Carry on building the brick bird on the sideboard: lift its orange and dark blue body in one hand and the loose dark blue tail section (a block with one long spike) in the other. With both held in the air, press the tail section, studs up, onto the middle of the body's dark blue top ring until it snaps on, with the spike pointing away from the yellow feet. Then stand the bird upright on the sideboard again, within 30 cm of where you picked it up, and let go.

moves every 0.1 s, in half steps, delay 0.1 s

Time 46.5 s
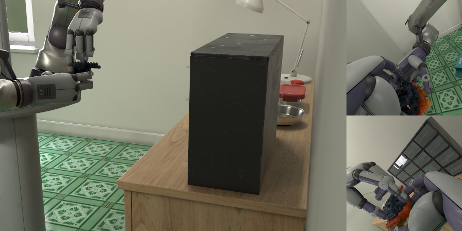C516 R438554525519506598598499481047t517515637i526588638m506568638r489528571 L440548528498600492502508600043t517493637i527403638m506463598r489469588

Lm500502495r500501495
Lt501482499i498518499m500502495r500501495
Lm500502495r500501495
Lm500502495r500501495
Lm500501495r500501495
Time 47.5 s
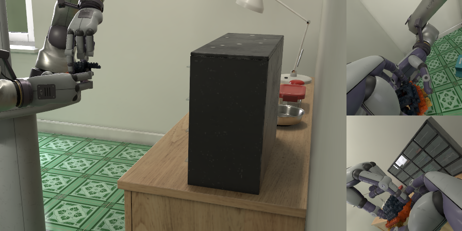C516 R438554525519506598598499481048t517514637i526589638m506569639r489528571 L440548528498600492502508600038t516492636i526405638m506469582r489472572

Rt500499500i500502500m500503500
Rt500498500i500502500m500504500
Rt500494500i501508500m500514500r500500507
Rt500490500i501512500m500524499r500501510
Rt500487500i501516500m500524500r500501510
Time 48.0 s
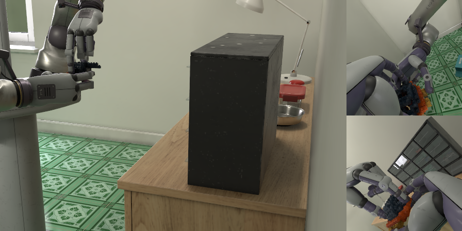C516 R438554525519506598598499481057t517511637i526593638m506575639r489528572 L440548528498600492502508600038t515492637i526405638m506469579r489472570

Rt500491500i501510500m500519499r500502510
Rt500497500i500504500r500502507 Lt503483499m500499499
Rt500501500i500498500r500501505
Ri500496500
Ri500496500
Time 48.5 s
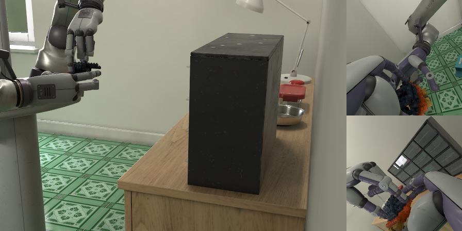C516 R438554525519506598598499481088t517500637i528607638m505602638r489530587 L440548528498600492502508600039t516492637i526405638m506468579r489472570

Ri500497500r500500501
hold
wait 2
L500492500
L500480500
L504460501
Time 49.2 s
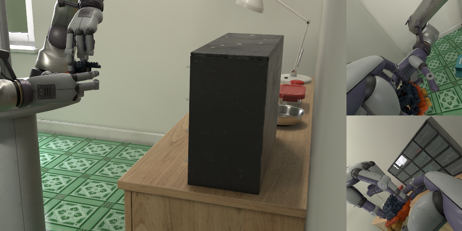C516 R438554525519506598598499481086t517500637i527603638m505602638r489530588 L440547528498600492502508600039t516492637i526405638m506468579r489472570

L512440502500498502500t504482499
L536440499499492506500
L572468492500482512500
L597496488502478514500
L599516486501482510500
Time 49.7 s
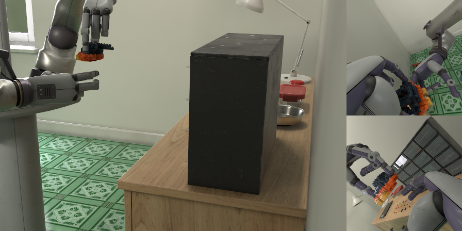C516 R438554525519506598598499481086t517500637i527603638m506603638r489530588 L452536527493599491493508599039t517492637i526405638m505468579r489472570

L594534483503486506500
L584554482504492501500
L574570481504498497500
L562578481505502493500
L550584479507506491500t501482499
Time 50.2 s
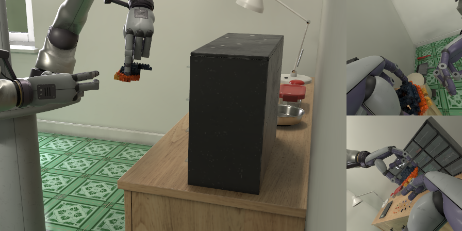C516 R438554525519506598598499481086t517500637i527603638m505603638r489530588 L475549522491599494485504599039t518492637i526405638m506468579r489472570

L541592478507508489500
L535596477504508487500
L531592477505508489500
L535594477503502492500
L541588476497494494500
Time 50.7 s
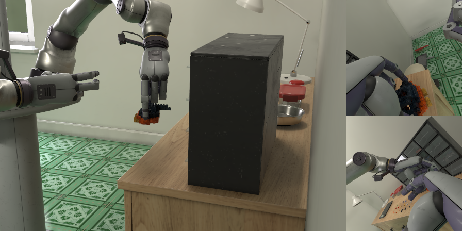C516 R438554525519506598598499481086t517500637i527603638m505603638r489530588 L486575516499600501492499600039t516492637i526405638m505468579r489472570

L538578481495492497500
L521570489498494498500
L509558495498496500500
L502542498
L500528500
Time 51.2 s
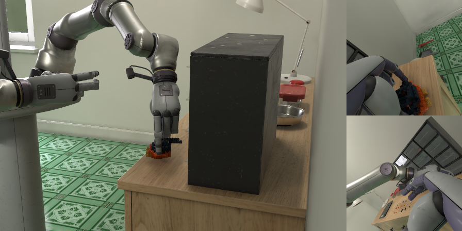C516 R438554525519506598598499481086t517500637i527603638m506603638r489530588 L493594513501600499487502599039t516492637i526405638m505468579r489472570

L500520500
L500512500
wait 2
Lt501491500i499509500
Lt500501500i500501500
Li500499500
Lt500501500i500498500
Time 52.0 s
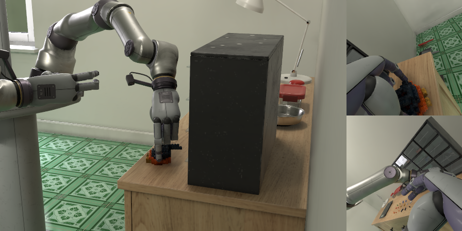C516 R438554525519506598598499481086t517500637i527603638m506603638r489530588 L492598513501600498487502599041t516493637i527404638m506468579r489472570

L500504502t500502500i500498500
Lt500503500i500498500
Lt501509500i501492500m500499508r500500507
Lt501510500i501491500m500498513r500499510
Lt500507500m500498513r500499510
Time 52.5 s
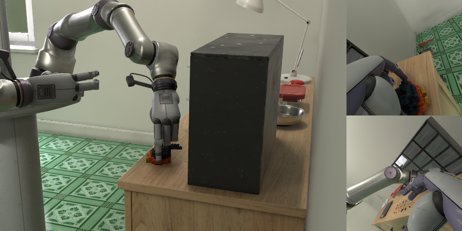C516 R438554525519506598598499481086t517500637i527603638m505603638r489530588 L493598513501600498487502599050t517500637i527397638m506467583r489472574

Li500498500m500497511r500498510
Lt500501500m500498507r500498508
Lm500498505
Lr500499503
hold
L500492500m500500501
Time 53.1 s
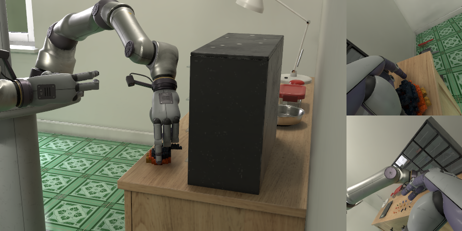C516 R438554525519506598598499481086t517500637i527603638m505603638r489530588 L493598513501600498487502599060t517505637i528393638m505464598r489470587

L500480500
L500464500
L498452500
L484446504
L463444511
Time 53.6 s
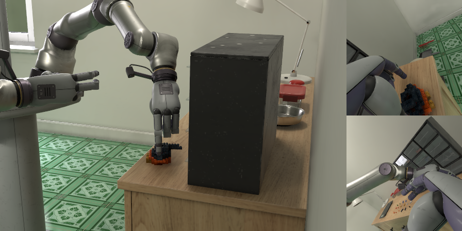C516 R438554525519506598598499481086t517500637i527603638m505603638r489530588 L492591513501600498487502599060t517505637i528393638m505464599r489469588

L446446516
L434450519
L432454522
L432454522
L448464516
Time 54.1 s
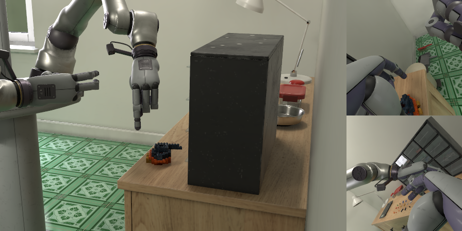C516 R438554525519506598598499481086t517500637i527603638m505603638r489530588 L478577517501600498487502599060t517505637i528393638m505464599r489469588

L475482508
hold
hold
hold
hold
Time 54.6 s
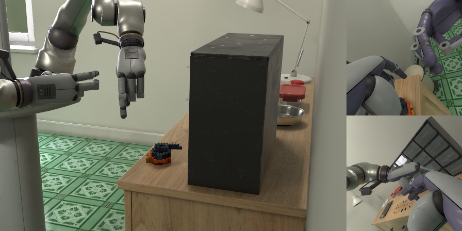C516 R438554525519506598598499481086t517500637i527603638m505603638r489530588 L471572519501600498487502599060t517505637i528393638m505464599r489469588

hold
hold
hold
hold
hold
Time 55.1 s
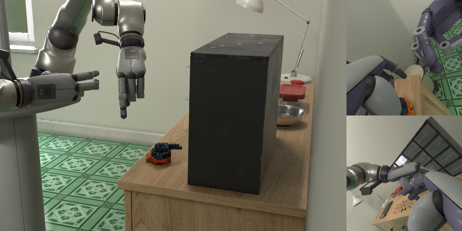C516 R438554525519506598598499481086t517500637i527603638m506603638r489530588 L471572519501600498487502599060t517505637i528393638m506464599r489469588

hold
hold
hold
hold
hold
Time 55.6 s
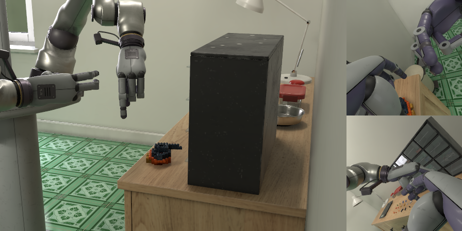C516 R438554525519506598598499481086t517500637i527603638m505603638r489530588 L471572519501600498487502599060t517505637i528393638m506464599r489469588

done
